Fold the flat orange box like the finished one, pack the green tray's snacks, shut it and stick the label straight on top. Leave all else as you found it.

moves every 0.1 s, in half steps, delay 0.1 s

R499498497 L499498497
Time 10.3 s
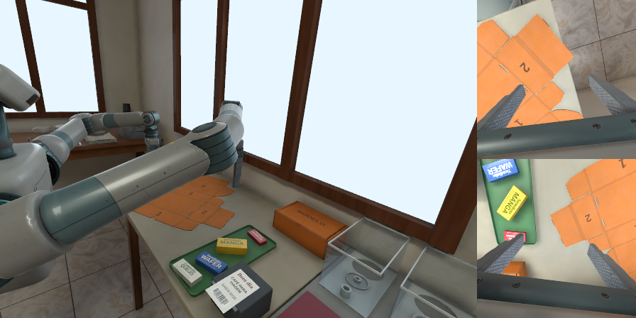C518 R495592456500600500449500586128e486537372 L396616531500600500449500586128e312562531

R499496497 L499494497
R499490497e498494506 L499488497e504490501
R499478497e499484504 L501478498e504480501
R500466496e499472504 L501466498e504468501
R500458496e499464504 L499456497e504460501
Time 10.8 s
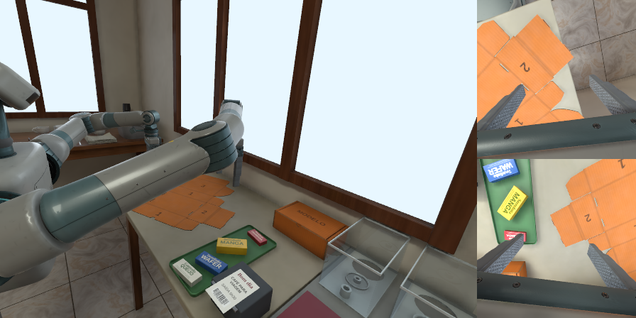C518 R495591456500600500449500586128e486535372 L396615531500600500449500586128e312561531

R500448496e498456506 L499448497e504452501
R499438497e497448507 L499438497e504446501
R499432497e495444507 L499432497e506442500
R499438497e497446507 L500436496e506444500
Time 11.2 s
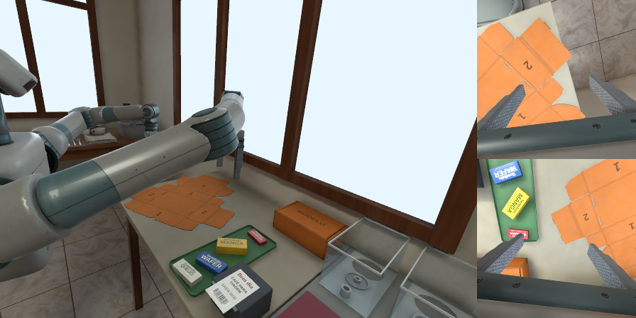C518 R496582456500600500449500586128e486527372 L396606531500600500449500586128e312553531

R499442497e498448506 L500440496e504444501
R499446497e498450506 L499444497e504444501
R499444497e498450506 L501444498e504446501
R499444497e498450506 L499444497e504446501
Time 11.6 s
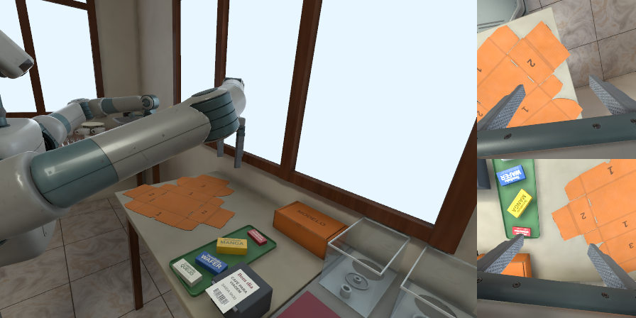C518 R495572456500600500449500586128e486517372 L396596531500600500449500586128e312543531

R499442497e498448506 L499442497e504446501
R499442497e498448506 L499442497e504444501
R500442496e498448506 L499442497e504444501
R500446496e498450506 L499444497e504444501
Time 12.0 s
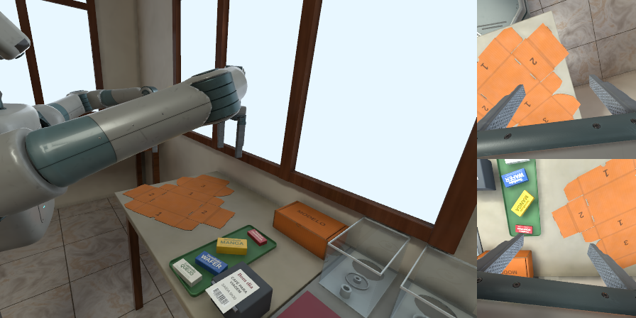C518 R495561456500600500449500586128e486505372 L396585531500600500449500586128e312531531

R500448496e498452506 L500448496e504448501
R499448497e498452506 L500446496e504448501
R499444497e498452506 L500446496e504448501
R499444497e498450506 L499444497e504446501
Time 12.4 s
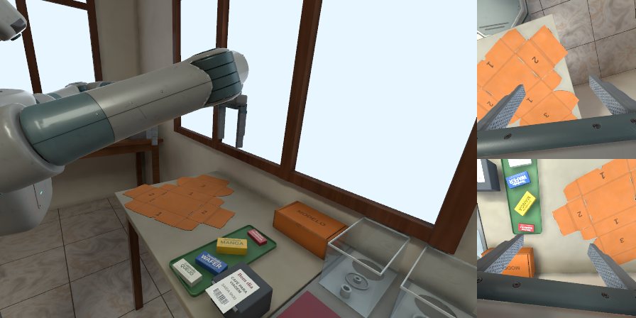C518 R496553456500600500449500586128e486499372 L396577531500600500449500586128e312524531

R500446496e498450506 L499444497e504446501
R500446496e498452506 L499446497e504446501
R500448496e498454506 L499446497e504448501
R499450497e500456506 L499450497e504450501
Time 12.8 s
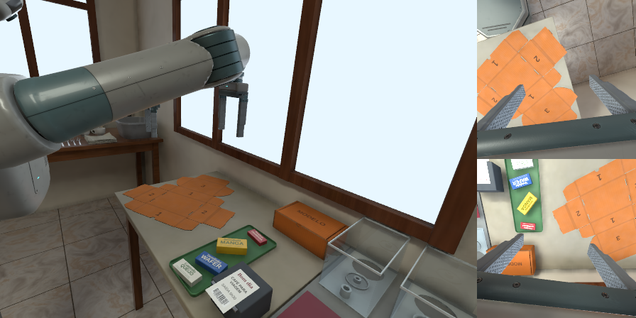C518 R496542456500600500449500586128e486487372 L396567531500600500449500586128e312513531

R499448497e500452506 L499446497e506448502
R497444497e498450506 L499444497e506446502
R497444497e498450506 L500444496e506446502
R498448495e498450506 L500446496e504446501
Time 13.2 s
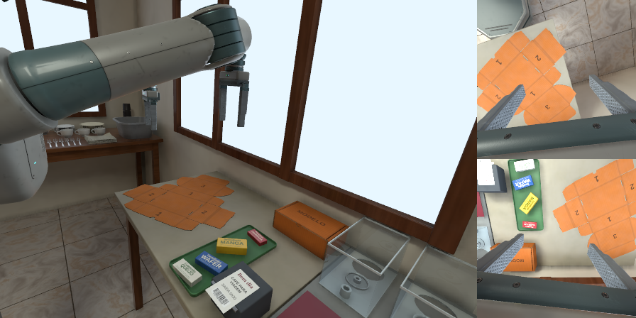C518 R495533456500600500449500586128e486478372 L396558531500600500449500586128e312504531

R500454496e500454506 L500454496e504448501
R500464496e500462504 L499462497e504456501
R499474497e500476506 L499474497e504470501
L499484497
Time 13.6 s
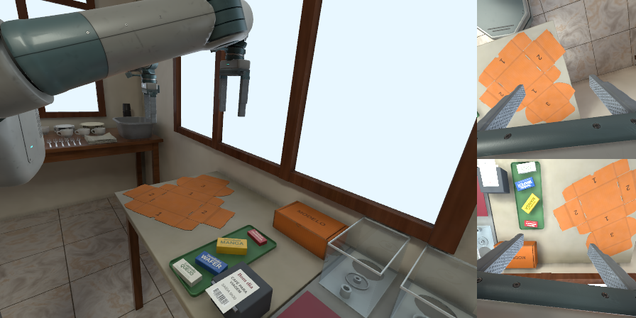C518 R495527456500600500449500586128e486471372 L396551531500600500449500586128e312497531

hold
hold
hold
B500499503
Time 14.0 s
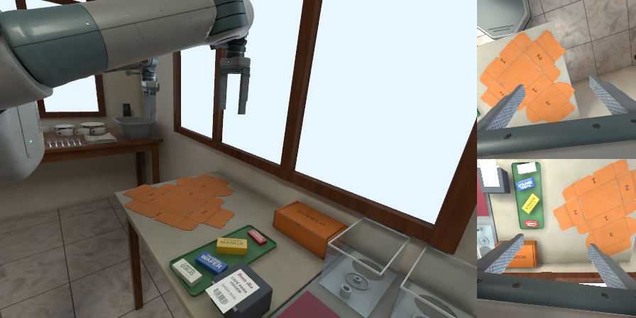C518 R495525456500600500449500586128e486470372 L396549531500600500449500586128e312495531

B502497511
B504495524
B507492538
B509489551
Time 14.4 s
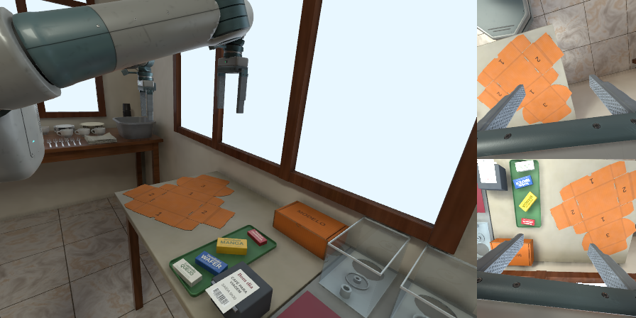C518 R493525462500600500445500583128e487470376 L390549532500600500445500583128e308495529

R499498497 B511486561
B512484568
B513484573
B514484576
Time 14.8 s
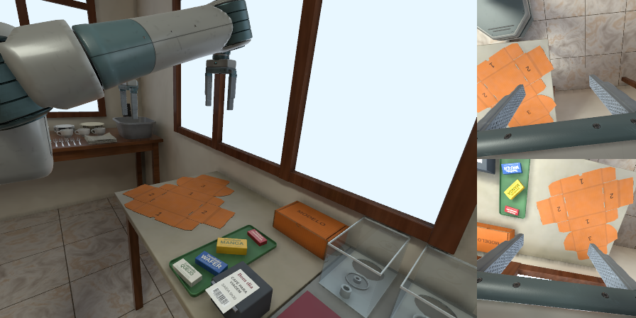C518 R480525484500600500430500572128e490470397 L366549534500600500430500572128e287495517

B514484575
B513484572
B511485567
B510487559
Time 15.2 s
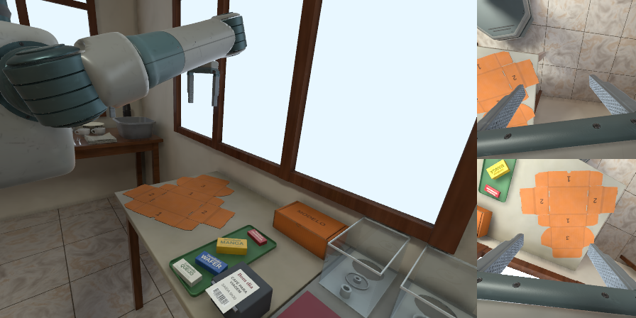C518 R460525507500600500416500555128e489470424 L338549530500600500416500555128e264495496

B508489548
B506492535
B504495522
hold
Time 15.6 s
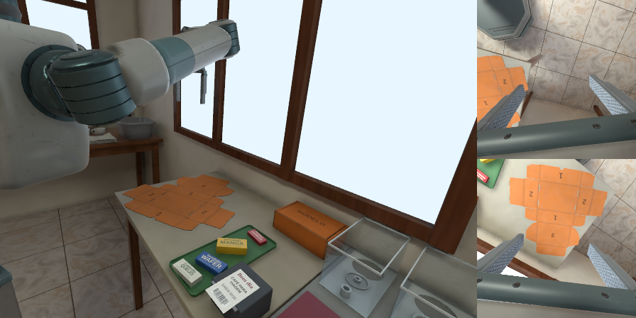C518 R446525518500600500410500543128e485470441 L321549525500600500410500543128e252495479

hold
hold
hold
hold
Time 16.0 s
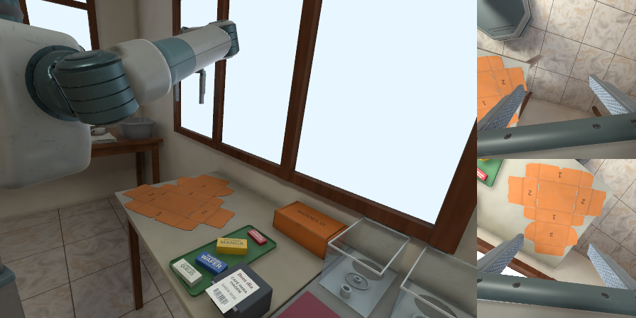C518 R445525518500600500410500543128e484470443 L321549524500600500410500543128e251495478

hold
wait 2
R496500494501502503500
R490502494502504507500
R481504495501506513500
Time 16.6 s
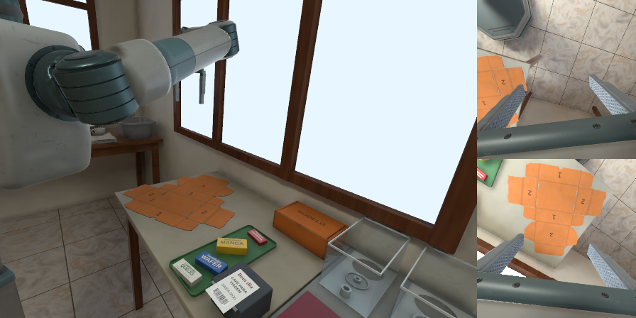C518 R445525518500600500410500543128e485470443 L321549524500600500410500543128e251495478

R470504495501510520500e508512501
R460506493499514525500e509510499
R450504490499518532500e517510496
R442502489496522537500e521516495
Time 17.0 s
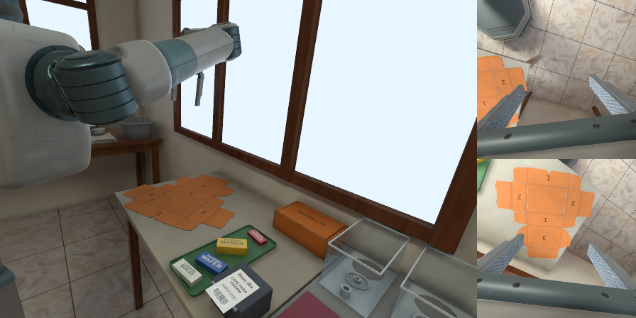C518 R440526518490599501413491548128e487471442 L321549524500600500410500543128e251495478

R435496486494528543500e526520493
R427488485492532548500e528522494
R420478484488536553500e535528488
R418466484483540560500e539532487
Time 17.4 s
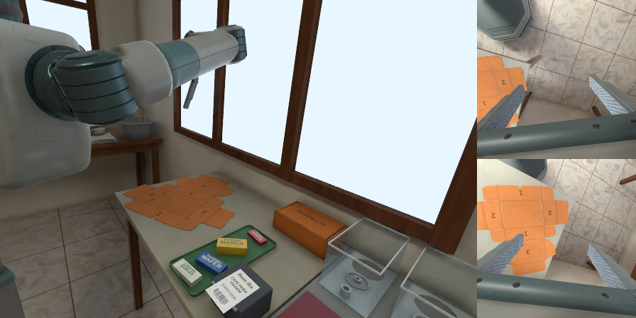C518 R429526516467594501426473561128e492473440 L321549524500600500410500543128e251495478

R420452484478544564500e543534482
R424438486472548568500e544532480
R431424489464552572500e547536477
R441410492454556575500e548538476
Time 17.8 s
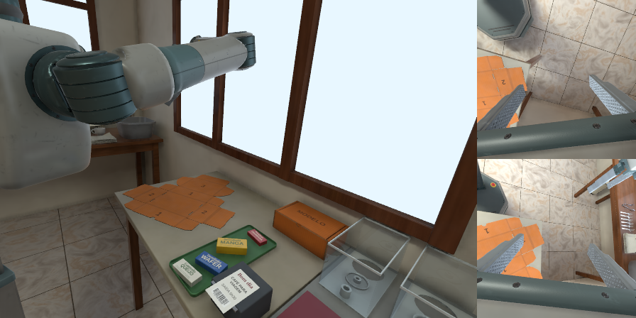C518 R414520514436576504457459581128e499478437 L321549524500600500410500543128e251495478

R455400500446556580500e549542474
R476392508439558582500e549542472
R498390516431558585500e555544463
R520390525424556587500e553546462
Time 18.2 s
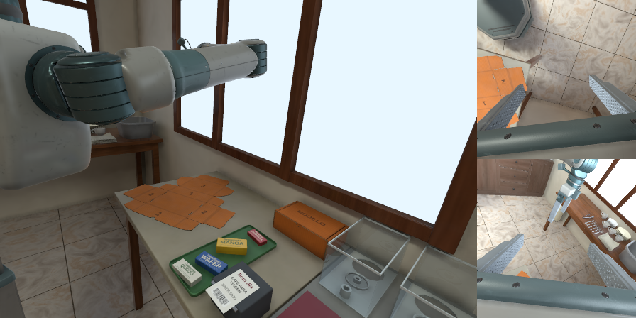C518 R406503515411543513504478597128e508483432 L321549524500600500410500543128e251495478

R545398534415554587500e552548460
R567412543410552590500e551548457
R587432548404552589500e549546455
R605460551399550590500e548548452
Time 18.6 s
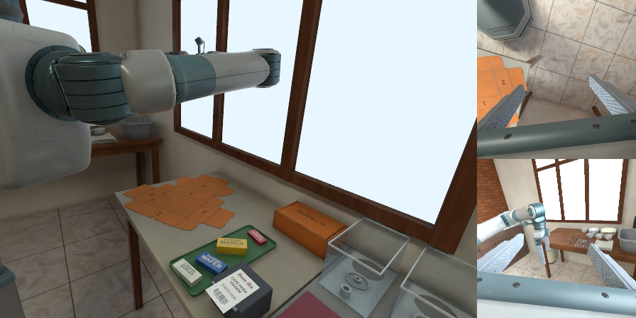C518 R411486521406505534533536587128e517490424 L321549524500600500410500543128e251495478

R620490550394546592500e548548448
R632524546391546593500
R638560538387546594500
R641598524385546593500
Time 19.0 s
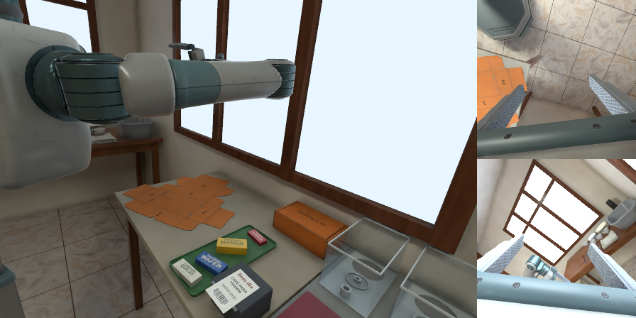C518 R431482530424488563515592536128e526497414 L321549524500600500410500543128e251495478

R637634505384546591500
R631662482385548589500
R620680456387550583500
R606690431391552578500e531520430
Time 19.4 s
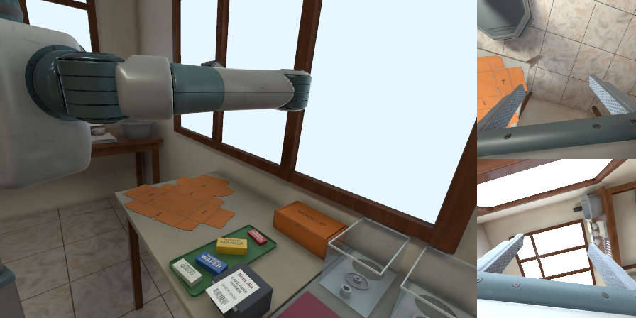C518 R455503532448505586461588472128e534504402 L321549524500600500410500543128e251495478

R591692408396552571500
R577686388400552565500
R565676371404552560500e522510436
R551664357409552553500e519506439
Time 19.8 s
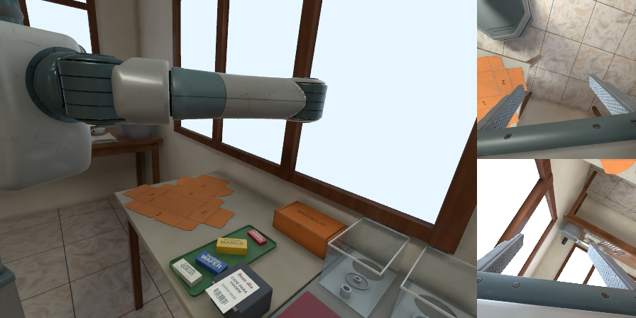C518 R472536519466541585418532452128e539508389 L321549524500600500410500543128e251496478

R540650346414552546500e516504442
R528634342419550539500
R522616341423546535500
R514598345427542530500
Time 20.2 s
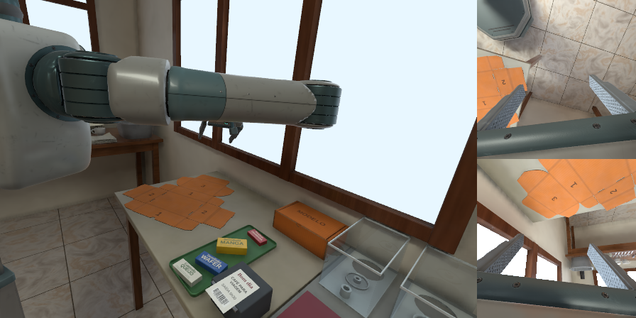C518 R479564493472571565404483477128e543510377 L321549524500600500410500543128e251495478

R508580351433538524500
R502564360441534520500
R498550371447530514500
R496538387455526513500
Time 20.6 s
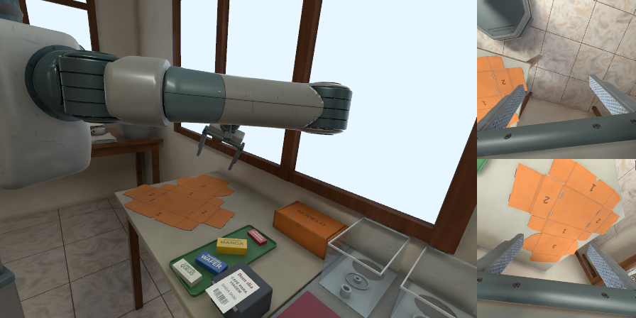C518 R481579467472588539407465512128e544511368 L321549524500600500410500543128e251495478

R496528404460522508500
R498520422469518508500
R498514439476514506500
R497508458483508504500
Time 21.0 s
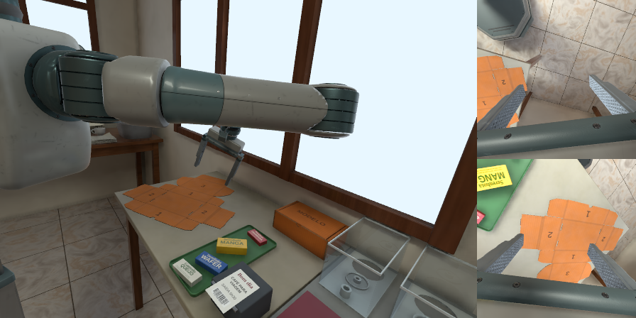C518 R480585449470593521413464534128e545512363 L321549524500600500410500543128e251495478

R499504476
R500500489496502500500
hold
hold
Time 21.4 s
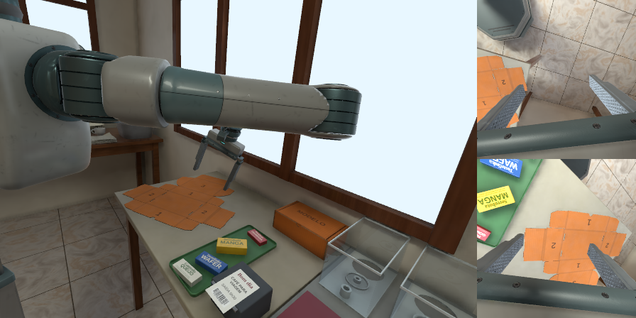C518 R480587443469594515415465541128e545512361 L321549524500600500410500543128e251495478

hold
hold
hold
R499498497
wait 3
R487520523506500513460 L529524503500500500460
R476540546513500527460 L559550508500500500460
R469558565518500537460 L583570513500500500460
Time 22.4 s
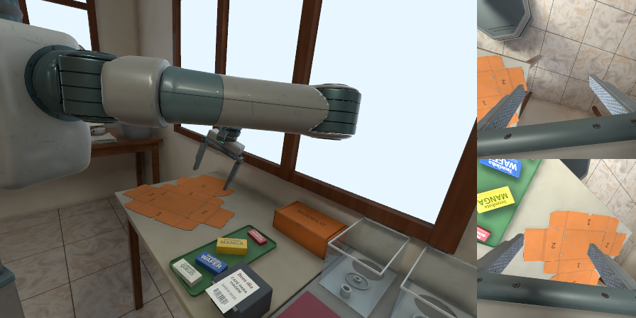C518 R479587444467593515416464540126e545513361 L322550524500600500410500543126e251495478

R470562572519500539460 L589572515500500500460
R468562573519500539460 L589572515500500500460
R467560571521500540460 L585572513503500499460
R467560571522502538460 L586572511503500499460e571506555
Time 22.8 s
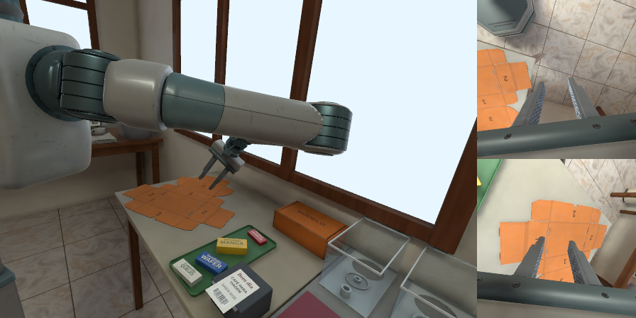C518 R474598456447582524426442535046e544522365 L337563527499600499410500543046e261496488

R467560571522502538482 L586572511501500498482e577510555
R466562573519502539500 L587572512e580514554
R464568572519502539500 L587574514e581518550
R457576567518502532500 L587574514e583522547
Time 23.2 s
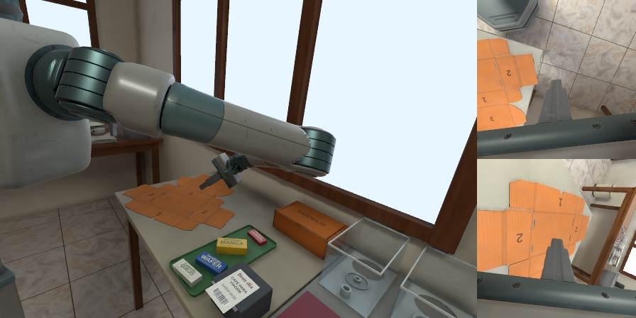C518 R468608469430564532442423527000e540537370 L352576529499600499410500543000e274497497

R450584558514502525500e445610548 L587572514e587528546
R444588545510500514500e444592551 L587572514
R445588532e445576548 L587572514
R459564518e462550533 L587574514
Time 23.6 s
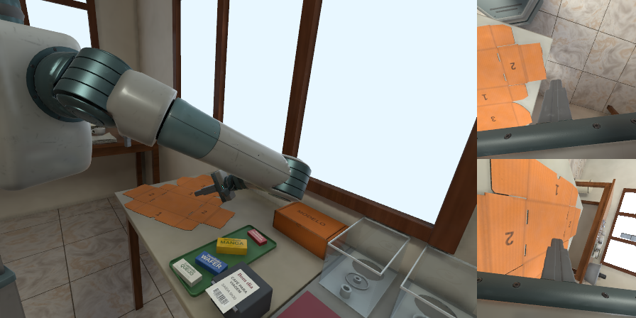C518 R461623480421548537456412521000e531556378 L367589532500600499410500543000e289501505

R478532507500502500500 L587572514503500499500
L587572514
L587572512
L585572513
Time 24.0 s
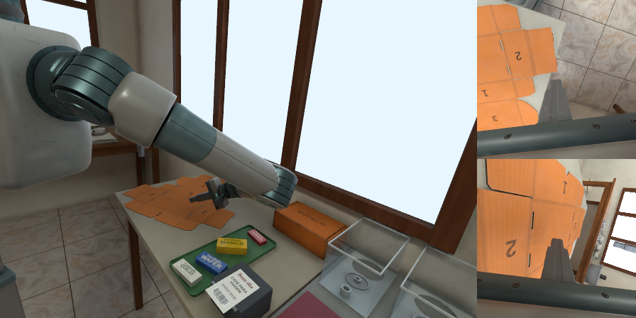C518 R456631483420547538458412520000e526562382 L382602535500600499410500543000e305508511

L582576514
L572582513
L561592508e585562501
L539602504e566562495
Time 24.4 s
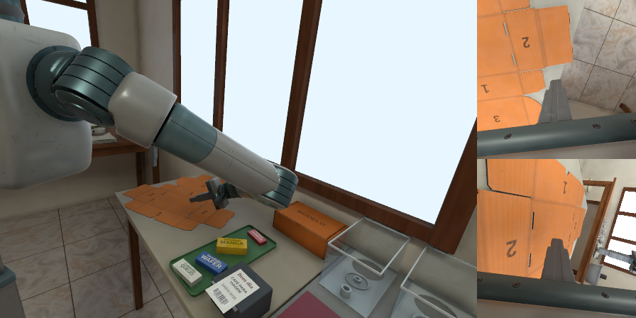C518 R456631483420547538457412520000e527562382 L397616538500600500410500543000e321518513

L518602503
L504572501
L498536499
hold
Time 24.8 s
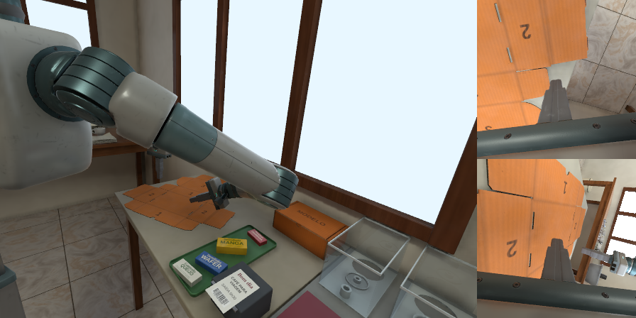C518 R456631482420547538457412520000e527562382 L402634538500600500410500543000e331528512

hold
hold
hold
hold
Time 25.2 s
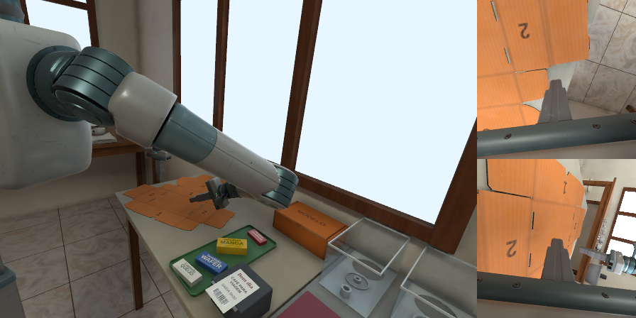C518 R456631482420547538457412520000e527562382 L402634538500600500410500543000e330528512

L496496499
hold
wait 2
R494528500
R490554503
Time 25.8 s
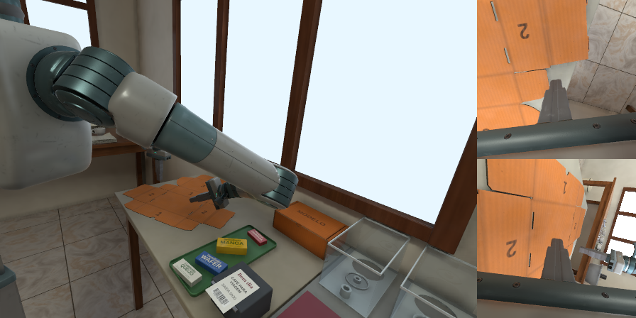C518 R456631482420547538457412520000e526563382 L402634538500600500410500543000e330528512

R489562502
R493548502
R498536499
R499538497
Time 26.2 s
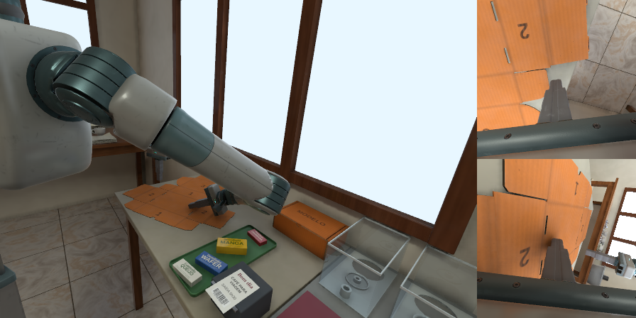C518 R455639483420546538458411520000e522568383 L402634538500600500410500543000e330528512

R499538497
hold
hold
L499500502
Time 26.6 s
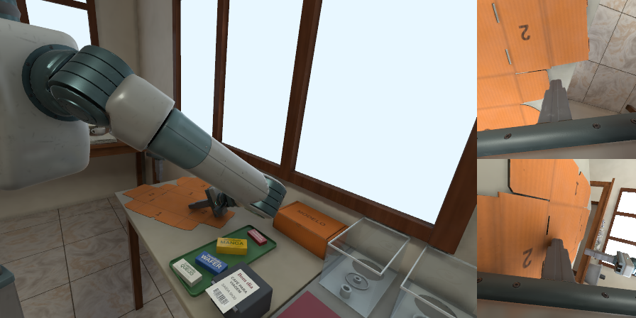C518 R455640483419544538460410518000e520570383 L402633538500600500410500543000e331528511

hold
R499538497 L499502502
L501520503
L502538505
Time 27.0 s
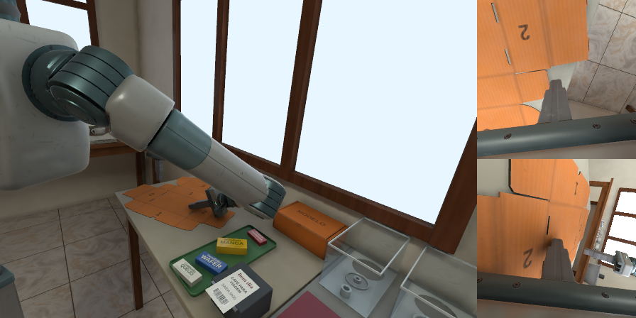C518 R455640483418543538461410518000e520571383 L402634538500600500410500543000e331529511

L503548503
L505544504
L511530498
L515514495
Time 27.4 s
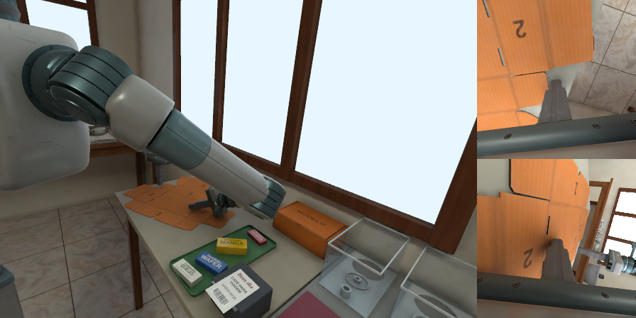C518 R455640483418543538461410518000e520571383 L402641538500600500410500543000e333534510

L515504495
L513502494
L510496495
L508488497
